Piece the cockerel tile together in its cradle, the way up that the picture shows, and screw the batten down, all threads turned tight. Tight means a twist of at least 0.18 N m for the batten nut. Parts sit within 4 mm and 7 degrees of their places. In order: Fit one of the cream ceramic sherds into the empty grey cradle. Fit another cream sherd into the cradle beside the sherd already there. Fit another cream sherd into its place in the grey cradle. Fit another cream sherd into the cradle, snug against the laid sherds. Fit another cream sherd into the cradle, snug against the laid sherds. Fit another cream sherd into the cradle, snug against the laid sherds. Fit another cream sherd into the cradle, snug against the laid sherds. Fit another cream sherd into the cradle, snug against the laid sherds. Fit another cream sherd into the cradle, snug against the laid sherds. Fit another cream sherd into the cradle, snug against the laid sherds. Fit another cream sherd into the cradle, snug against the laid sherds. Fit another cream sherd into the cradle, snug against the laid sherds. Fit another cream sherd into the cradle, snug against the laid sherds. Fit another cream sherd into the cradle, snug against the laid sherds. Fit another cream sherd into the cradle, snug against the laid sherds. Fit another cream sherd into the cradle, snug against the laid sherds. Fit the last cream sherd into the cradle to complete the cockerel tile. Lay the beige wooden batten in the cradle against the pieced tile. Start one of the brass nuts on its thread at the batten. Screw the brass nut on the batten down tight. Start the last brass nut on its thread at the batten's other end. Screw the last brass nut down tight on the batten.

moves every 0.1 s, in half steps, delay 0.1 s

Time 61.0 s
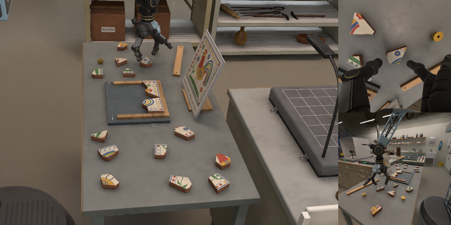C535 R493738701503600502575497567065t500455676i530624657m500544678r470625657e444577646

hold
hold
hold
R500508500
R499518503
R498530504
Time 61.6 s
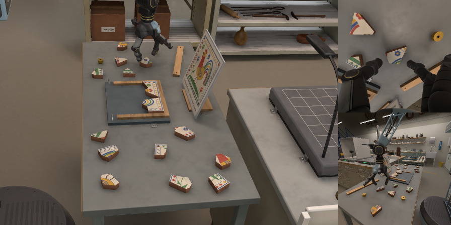C535 R493739701503600502575496566065t500455676i530624657m500544678r470625657e444580646

R499534503
R500530500
R500522500
R500512500
hold
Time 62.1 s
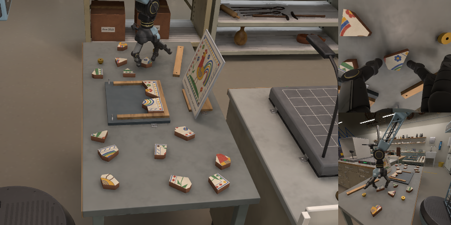C535 R493747701502600502575497566065t500455676i530624657m500544678r470625657e443587646

hold
hold
hold
Rt500510500i500503497m500489500r500501499
hold
Rt500509500
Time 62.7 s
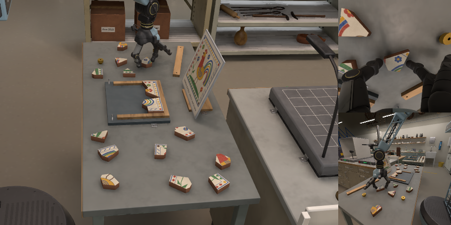C535 R493747701503600503575496566052t500461676i530625657m500536678r470625656e443587646

Rm500496500r500501499
Rt500504500m500497500
Rt500506500m500495500
Rt500507500m500493500
Rt500508499m500491500
Rm500490499
Rt500507497m500488497
hold
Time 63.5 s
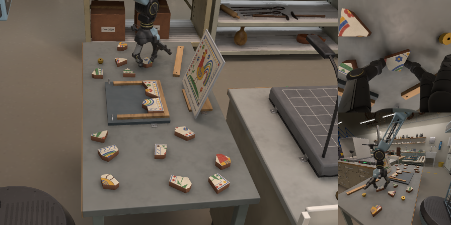C535 R493747701503600503575496566045t500465677i530625657m500534679r470626655e443586646

hold
R499488498
R498474497
R499450487500508500500
R497434469500520500500
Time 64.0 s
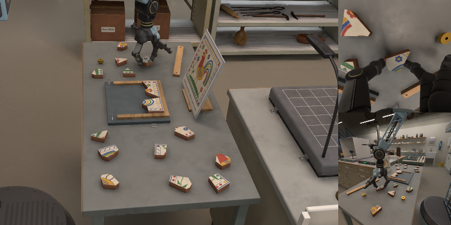C535 R492743701503600503575496566045t500465676i530625657m500534679r470626655e443580646

R493434441500538500500
R488448410498554501500
R488470392498564501500
R485488384498570501500
R485500381498572501500
